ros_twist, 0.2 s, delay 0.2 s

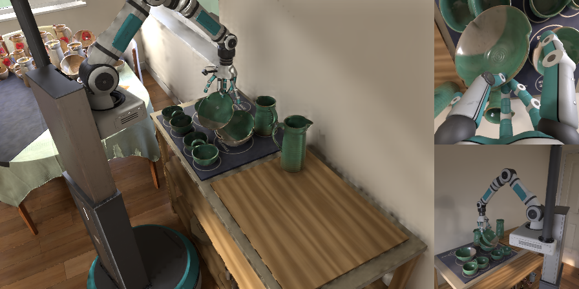R 590 -84 1069, -10 2 -100, 98 19 -9, 0, tips 0 -11 147, 89 -29 145, 5 5 145, -6 4 146, -100 -32 140. Base. Camera -390 -1170 1900, 51 61 -61, 73 -68 -6

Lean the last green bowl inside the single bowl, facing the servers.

twist: {linear: {x: 0.156, y: 0.167, z: -0.008}, angular: {x: -0.04, y: 0.08, z: -0.42}}
gripper: {position: 0.021}
thumb: {thumb_x: 0.000, thumb_y: 0.000, thumb_z: 0.000}
index: {index_x: 0.000, index_y: 0.000, index_z: 0.000}
middle: {middle_x: 0.000, middle_y: 0.000, middle_z: 0.000}
ring: {ring_x: 0.000, ring_y: 0.000, ring_z: 0.000}
little: {little_x: 0.000, little_y: 0.000, little_z: 0.000}
cmd_vel: {linear: {x: 0.000, y: 0.000}, angular: {z: 0.00}}
